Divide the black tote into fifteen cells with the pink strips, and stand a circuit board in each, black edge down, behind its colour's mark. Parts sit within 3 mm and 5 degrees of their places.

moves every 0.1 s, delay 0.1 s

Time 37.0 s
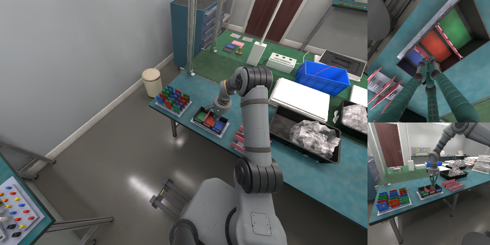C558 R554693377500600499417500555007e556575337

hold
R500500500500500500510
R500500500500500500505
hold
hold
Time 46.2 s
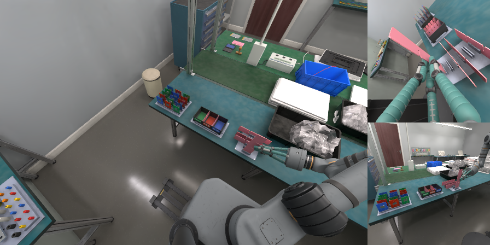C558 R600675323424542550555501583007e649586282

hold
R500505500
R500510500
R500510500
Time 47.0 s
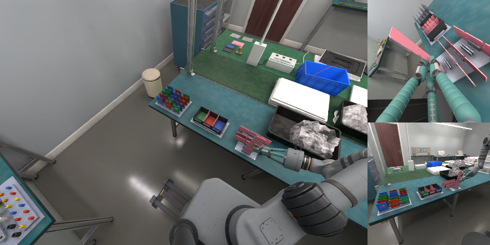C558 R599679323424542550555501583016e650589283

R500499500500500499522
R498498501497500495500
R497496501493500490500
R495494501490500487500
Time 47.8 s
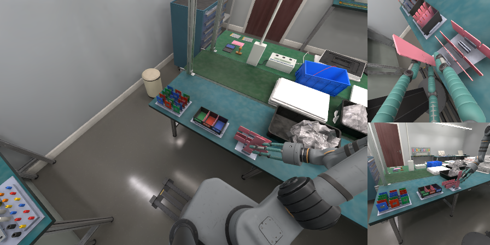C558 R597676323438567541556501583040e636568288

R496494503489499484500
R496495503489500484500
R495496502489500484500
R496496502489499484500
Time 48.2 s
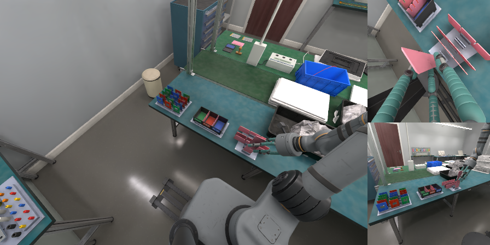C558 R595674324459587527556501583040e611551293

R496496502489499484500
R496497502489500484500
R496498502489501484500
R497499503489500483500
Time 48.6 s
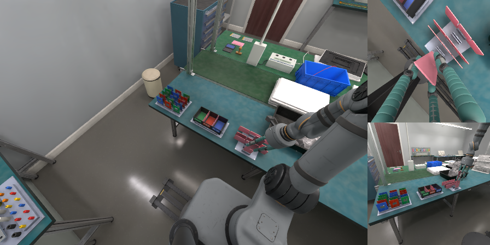C558 R593672324481598511555501583040e592546296

R497500503488500483500
R497500502488500483500
R497501501488501483500
R498501501488501483500
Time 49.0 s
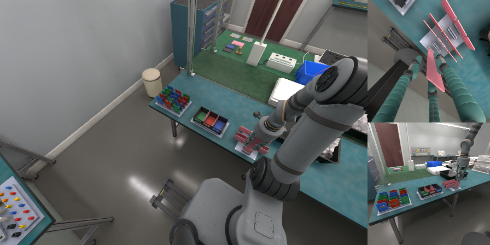C558 R592672325502600497555501584040e580545302

R498501501488500482500
R499502501488500482500
R498502502488500482500
R498503502489500482500
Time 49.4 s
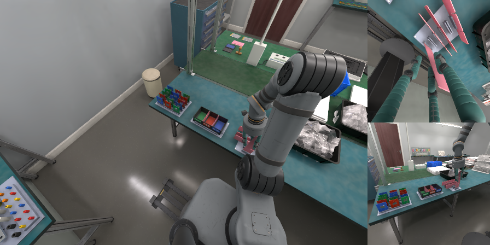C558 R591672327530593479555501583040e563552317

R498503501489500482500
R497503501489500483500
R496504502489500483500
R496505502489500483500
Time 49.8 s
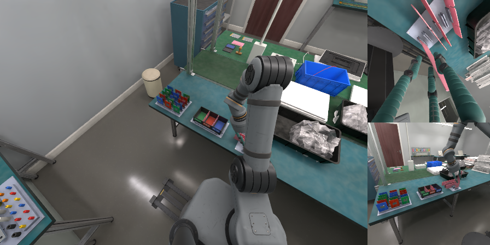C558 R590673327549581467555500583040e554560327

R496505502489500483500
R496505502489500484500
R496505503490499484500
R497504503491499486500
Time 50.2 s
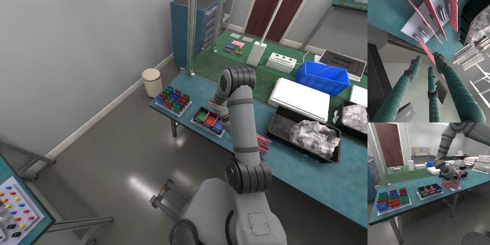C558 R588676329568557454556500583040e540582340

R497503502492500488500
R498502500495500493500
hold
R501500500
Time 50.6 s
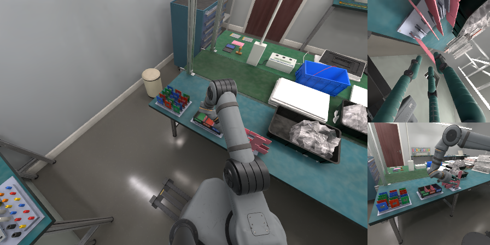C558 R587677329575542449556500583040e536592343

hold
hold
hold
hold
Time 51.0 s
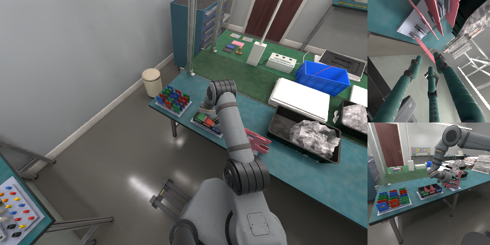C558 R587677329576542450555500583040e536592343

R507504497500500500484
R514507495500500500460
R514507495
R509504497
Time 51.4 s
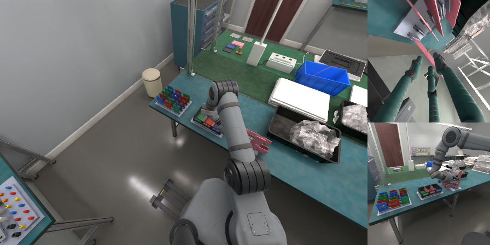C558 R591679328576542449555500583033e538592344

R504502498
hold
hold
hold
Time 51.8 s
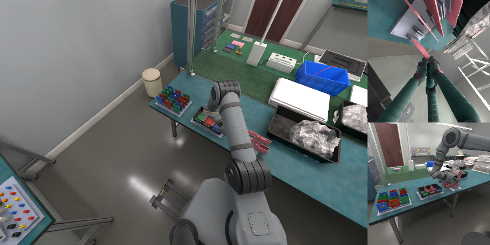C558 R592679327576542449555500583008e540593344

R499486500502500503500
R499473500504500506500
R499470500507500510500
R498473501509500513500
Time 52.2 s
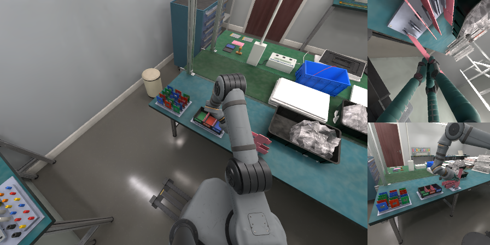C558 R592672327573549452555500584007e541584341

R493475504510501515500
R488477507510501516500
R481483512510500516500
R475490517510500515500
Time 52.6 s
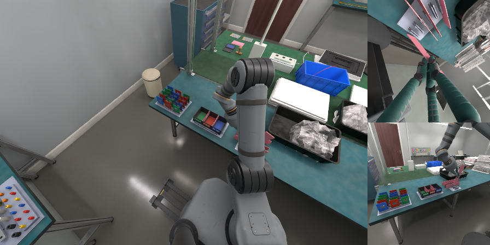C558 R588662330559571461555500583007e547562328

R471497522510501515500
R468501526510501516500
R466504530510500517500
R465505533511500517500
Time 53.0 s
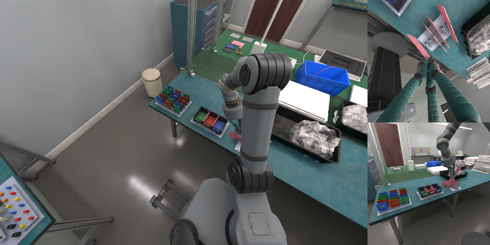C558 R575661339540587473556500583007e548553320

R465507534511500517500
R465508536511500517500
R465509536511500517500
R466510535511500517500
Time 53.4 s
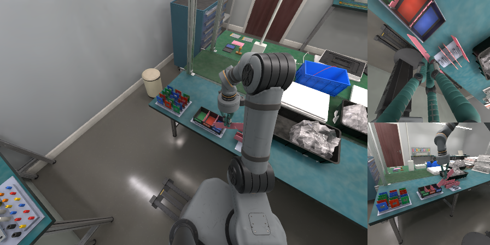C558 R560664354518598487555501583007e549552319

R469512533511500517500
R471512530511500517500
R475514526512501517500
R479516522512500517500
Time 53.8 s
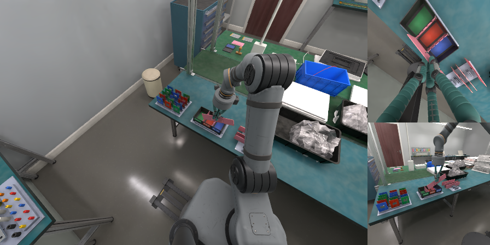C558 R545669369491599505555501583007e553555322

R485517516511500516500
R491519510509500515500
R496517505508500513500
R499514501507500511500
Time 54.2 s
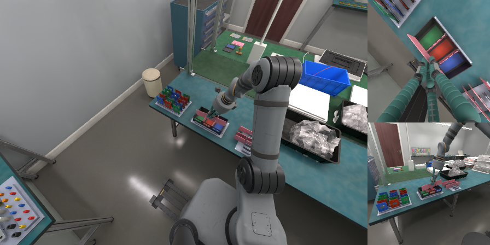C558 R540676374472595517555501584007e559558325

R501509499505501507500
hold
R500502499500500501500
hold
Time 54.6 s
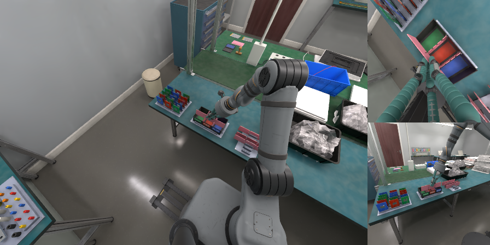C558 R540679374465591523556500583007e566561326

hold
hold
hold
R500501500
R499506500
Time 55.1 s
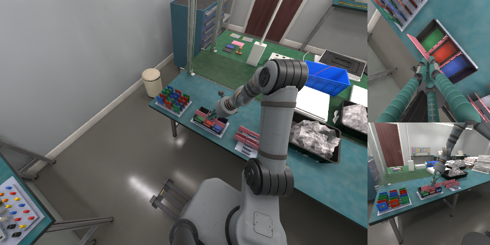C558 R541679374464591523556501583007e566561326

R499511501
R500514501
R500515500
R500515500
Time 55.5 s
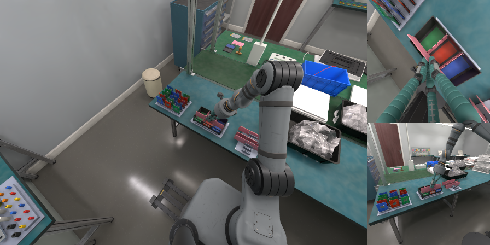C558 R540685374464591523555501583007e566565329

R501514500
R501514500
R500513500
R500511500
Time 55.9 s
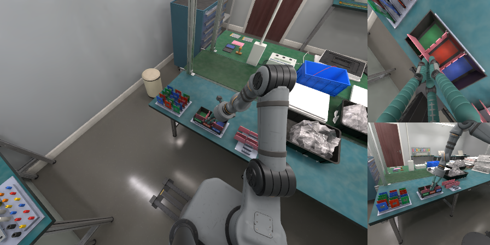C558 R540691374464591523556501583007e567570332

R500509500
hold
hold
R500500500
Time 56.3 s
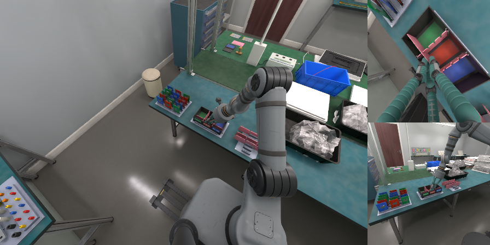C558 R540693374464591523556501583007e567572334

hold
R500500500500500500510
R500500500500500500505
hold
hold
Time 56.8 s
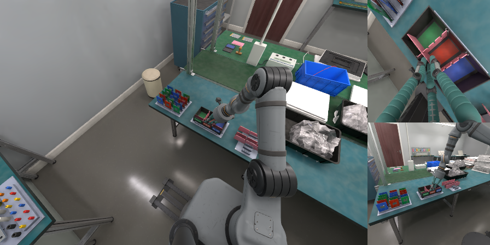C558 R540693374464591523556501583012e567572334

hold
hold
R505488497
R511477492499500499505
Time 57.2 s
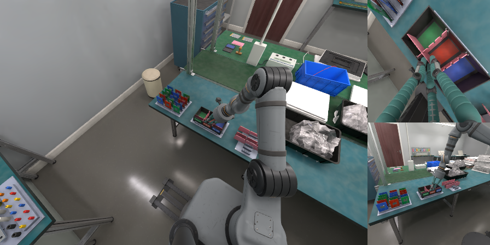C558 R540693374464591523556501583012e567572333

R524475484497500495500
R533482478493500491500
R539492476491500487500
R540500475489500485500
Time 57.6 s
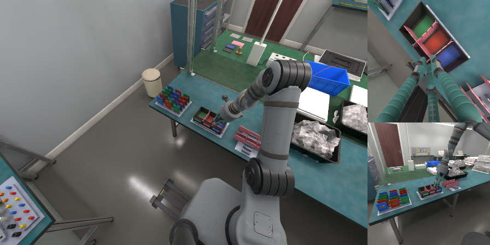C558 R551683367473595517556501583017e569562327

R541504474489500484500
R542504474489500483500
R542503474489500483500
R541503474489500483500
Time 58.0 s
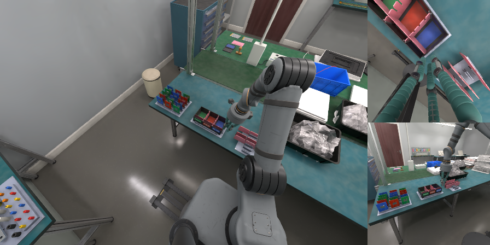C558 R569684356495600503555501583017e568559325

R541503474489500483500
R542502475489500483500
R542502475489500483500
R540503475489500484500
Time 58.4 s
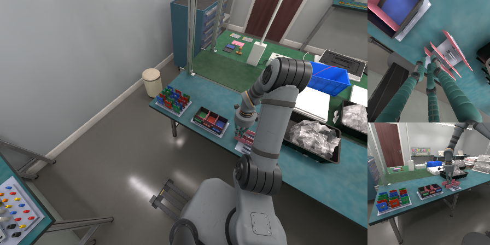C558 R589685344520597486556501583017e568561327

R535504479491500486500
R528506484493500489500
R516504491496500493500
hold
